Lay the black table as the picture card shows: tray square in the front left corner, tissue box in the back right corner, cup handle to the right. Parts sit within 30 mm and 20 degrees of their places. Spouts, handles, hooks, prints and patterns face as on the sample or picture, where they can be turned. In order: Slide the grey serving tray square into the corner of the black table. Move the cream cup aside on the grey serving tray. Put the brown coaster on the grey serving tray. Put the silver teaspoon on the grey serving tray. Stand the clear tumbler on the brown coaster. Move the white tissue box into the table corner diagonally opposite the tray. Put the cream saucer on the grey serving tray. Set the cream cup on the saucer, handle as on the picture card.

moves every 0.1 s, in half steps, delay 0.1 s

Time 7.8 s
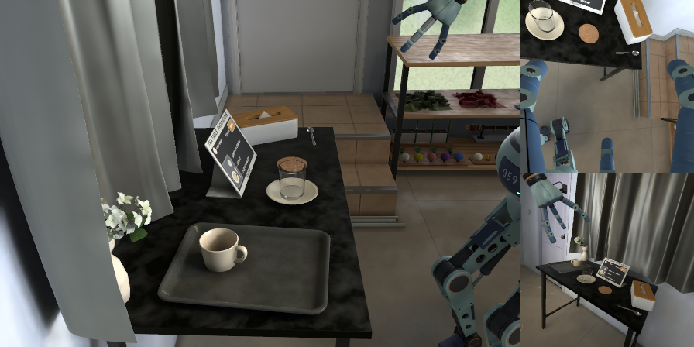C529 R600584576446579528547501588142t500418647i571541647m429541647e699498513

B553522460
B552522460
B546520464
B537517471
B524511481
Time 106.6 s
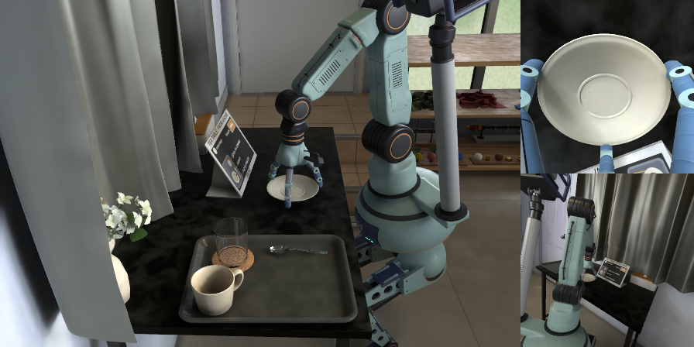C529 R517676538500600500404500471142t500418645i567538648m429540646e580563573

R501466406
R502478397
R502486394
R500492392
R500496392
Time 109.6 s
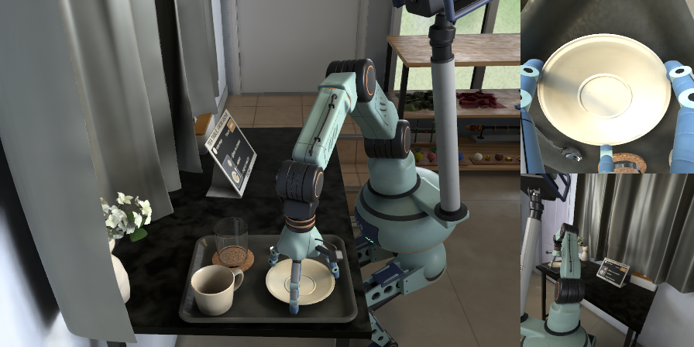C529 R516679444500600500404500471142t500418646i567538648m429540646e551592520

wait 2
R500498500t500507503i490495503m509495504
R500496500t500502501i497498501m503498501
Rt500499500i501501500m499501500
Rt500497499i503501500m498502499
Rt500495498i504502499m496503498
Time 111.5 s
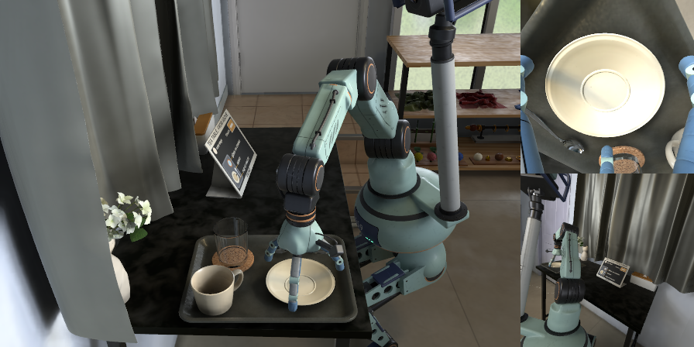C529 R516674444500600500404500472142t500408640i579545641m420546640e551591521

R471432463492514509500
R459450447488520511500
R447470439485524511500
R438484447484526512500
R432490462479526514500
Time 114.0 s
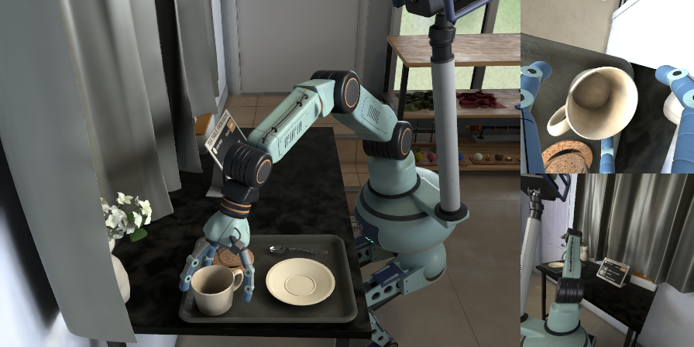C529 R470668433468590470408478533126t500423647i559534647m441534647e541598521

R500530500t500510500i496498500m505497500
R500522500t500510500i497498500
R500510500t500505500i499499500m501499500
R500504500t500501501i493496501m507496501
Rt500501500i499499500m501500500
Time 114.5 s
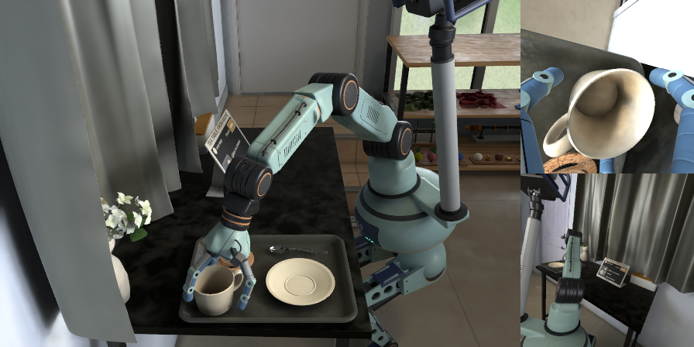C529 R470674433468590470408478533109t500436647i554531647m446531646e540599521

Rt500503500m501500500
Rt500504500i496498500m504498500
Rt500509500i491495500m509495500
Rt500511500i490495500m510494500
Rt500510500i490495500m510494500
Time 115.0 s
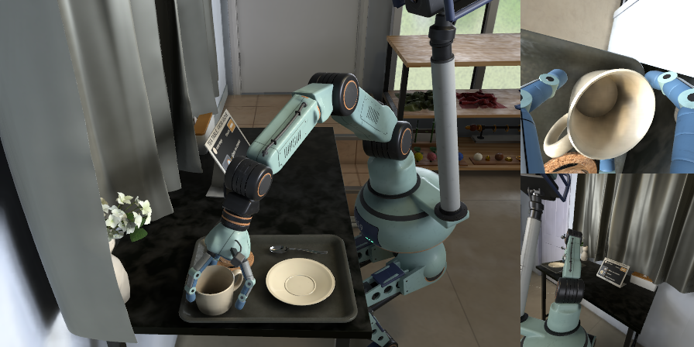C529 R470674433468590470408478533094t500442647i547527647m453527647e540599521

Rt500507500i490494500m510494500
Rt500505500i501501500m499500500
Rt500505500
Rt500499499i493497499m507497499
Rt500502499i485492498m515492498
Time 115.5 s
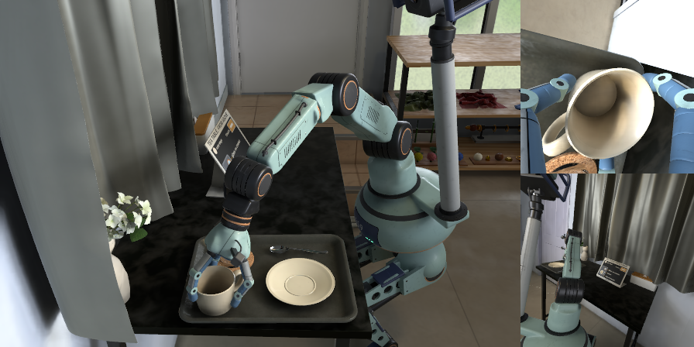C529 R470674433468590470408478533083t500452647i544525647m456525647e540599521

Rt500506499i480488496m520489496
Rt500509499i483492497m518491497
Rt500510499i485494497m517493497
hold
hold
R500490500m517492497
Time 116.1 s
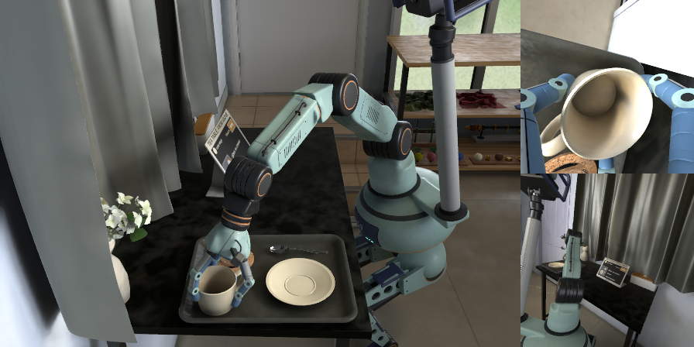C529 R470674433468590470408478533078t500450647i540521646m459522647e540599521

R500476500
R504452501500498500500
R510434504500494500500
R526426510500484500500
R542430513500474500500
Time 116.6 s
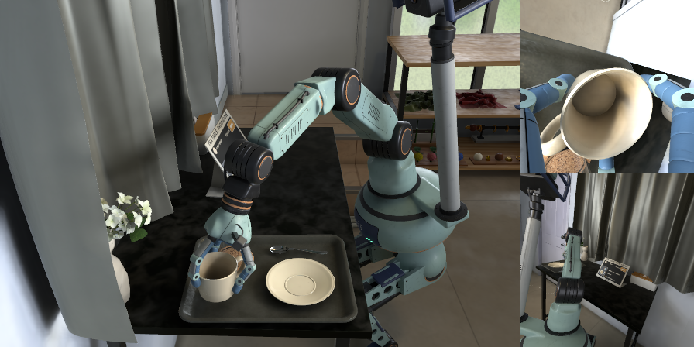C529 R472664433469590469407478530078t500450647i540521646m459522647e542597522

R553448516500468500500
R559470515500466500500
R560488517501464499500
R560498520501462499500
R560506520501462499500
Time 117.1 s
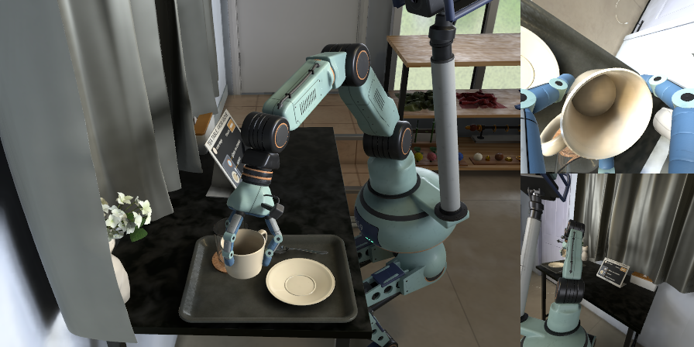C529 R487654437479590461403478500078t500450647i540521646m459522647e548585532

R560510517499462499500i486494498m516491497
R560514517499464499500
R560516517501464499500
R562520518501462499500
R559522518500464500500
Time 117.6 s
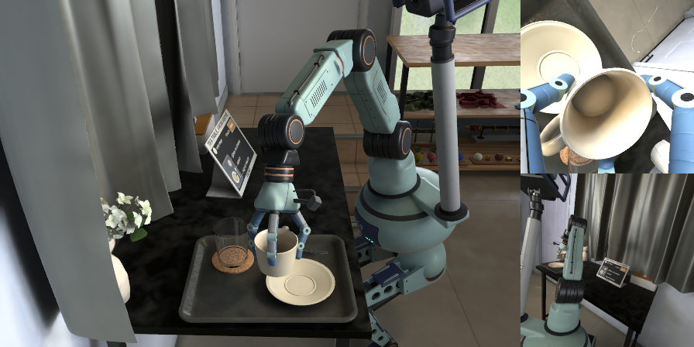C529 R504658441494590456408478467078t500450647i539521646m459521646e553578539

R552526514500468500500
R543528512501472499500
R527528509501482499500
R514524505501492499500
R504514501
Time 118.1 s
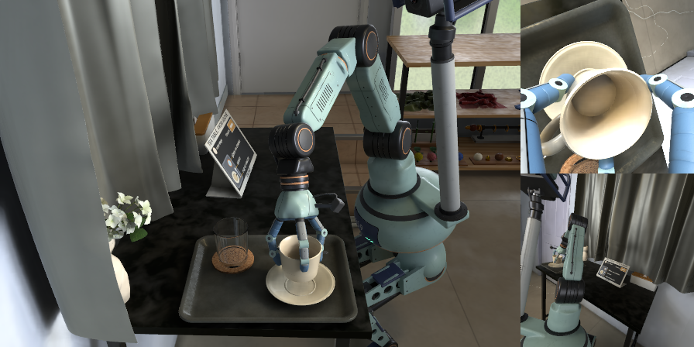C529 R516665444505590456419478446078t500450647i539521646m459521646e555576542

hold
R499498501500500500500
hold
R500500500
R500506497
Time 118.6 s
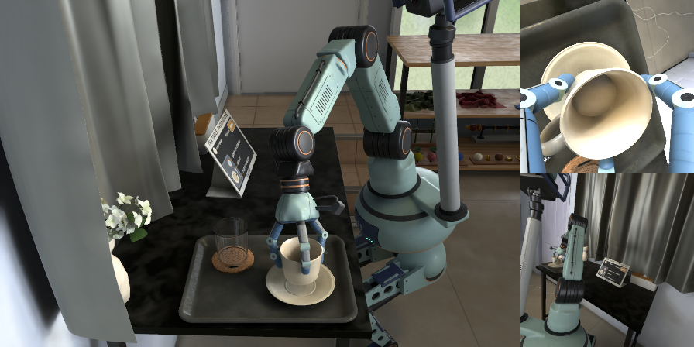C529 R516666445505590457419478446078t500450647i539521646m459521646e554577541

R500514497
R498522496
R498526496m516490497
R500524497
R500516500
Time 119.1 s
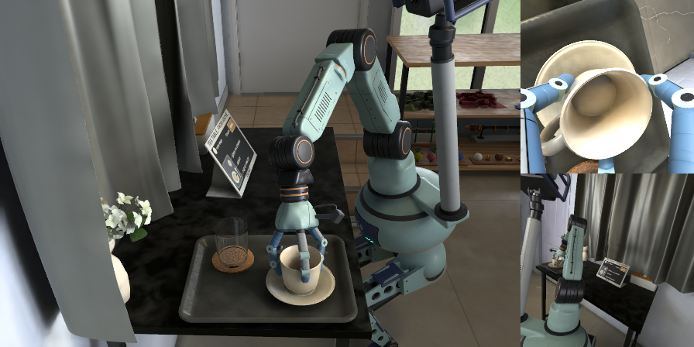C529 R516671444505590457419478445078t500450647i539521646m458521647e553578539

R500506500
R500502500
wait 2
R500500500t500505500i493497499m508495499
Rt500499500i499500500m500499500
R500498500t500498500i502501500m498501500
Rt500496500i503502500m497502500
Rt500490500i512507500m491506500
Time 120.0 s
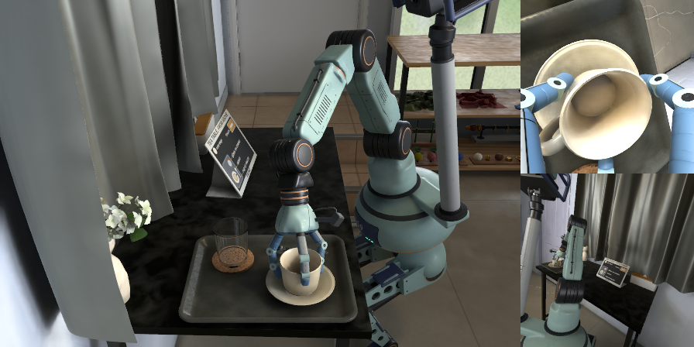C529 R516672444505590457419478445082t500448647i541522646m456522647e553579539

Rt500488500i514509500m489509500
Rt500494500i510507500m492507500
Rm497504500
Rt500499500i502502500m498502500
R500490500t500499500
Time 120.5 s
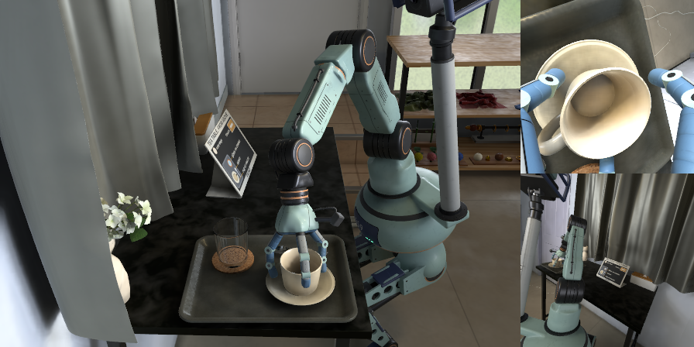C529 R516672444505590457419478446106t500438647i553530647m447530647e553579539

R500476500
R500452500
R499432501
R495420506499500501500
R486418509497500506500
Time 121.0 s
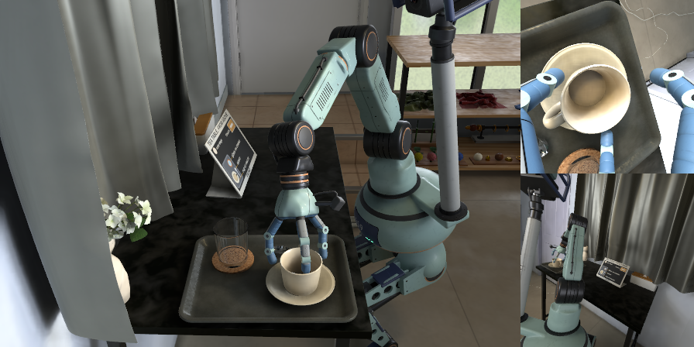C529 R516661444505590456419478446109t500437647i554531647m445531647e555577541

R464420522496502513500
R445426534497504519500
R431432543497506524500
R427440545500508527500
R433452542501508525500
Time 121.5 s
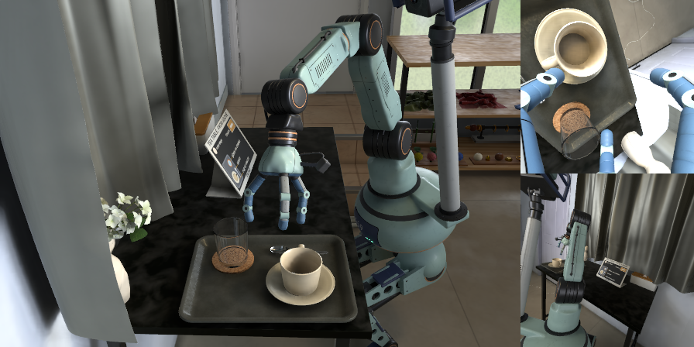C529 R503640452489588454422464449109t500437647i554531647m445531647e559572550

R442462534504506522500
R460474523504504517500
R474486514502502510500
R488494508502502504500
hold
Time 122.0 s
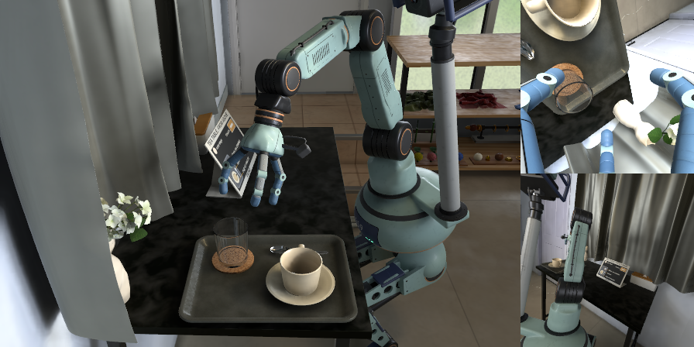C529 R491633459475587457426454451109t500437647i554531647m445531647e560570554

hold
hold
hold
hold
hold
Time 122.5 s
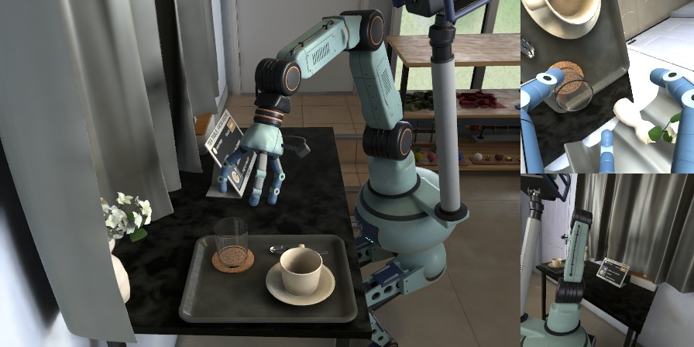C529 R490632459474587457426454451109t500437647i554531647m445531647e560570554

hold
hold
hold
hold
hold
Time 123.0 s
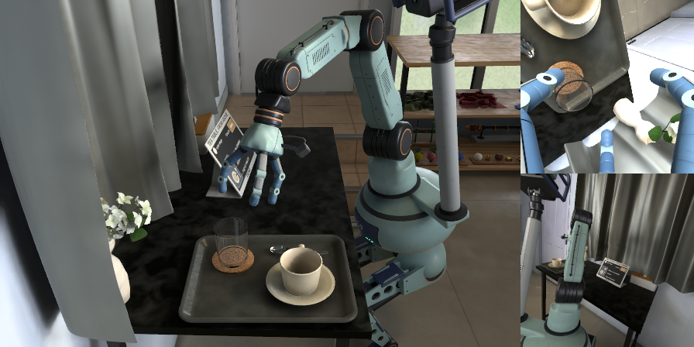C529 R490632459474587457426454451109t500437647i554531647m445531647e560570554

done
